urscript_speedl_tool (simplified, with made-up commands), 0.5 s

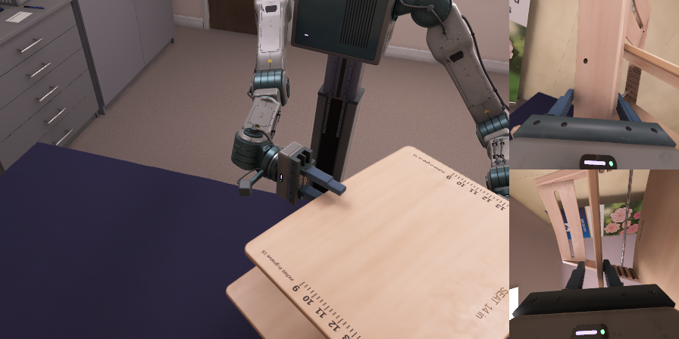R 160 545 527, 75 -3 -66, 2 100 -2, 34. L 511 640 469, -29 4 -96, -90 -35 26, 75. Camera 1067, 2 67 74, 100 -2 0

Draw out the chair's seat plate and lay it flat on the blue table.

right: speedl(in_tool([0.012, 0.005, 0.055, 0.00, 0.00, 0.00]), a=5)
right: rq_move(175)
left: speedl(in_tool([0.000, 0.000, 0.000, 0.00, 0.00, 0.00]), a=5)
left: rq_move(104)
